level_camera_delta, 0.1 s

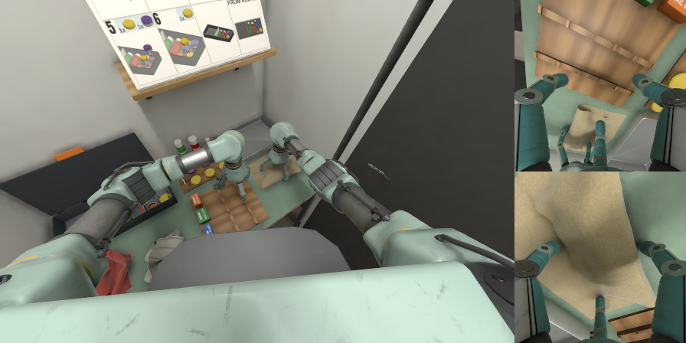R 95 714 511, 0 100 0, -48 0 -88, 127, tips 0 -72 147, 61 36 146, -62 36 147. L -79 628 366, 0 100 0, -99 0 11, 104, tips 0 60 147, 52 -30 147, -52 -30 147. Base. Head -5 55. Camera 1532, 0 82 57, 100 0 0

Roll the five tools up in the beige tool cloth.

R502500497500500500494t500502500i495497500m503498500 L500500500500500500501t500500500i500500500m500500500 B500500500
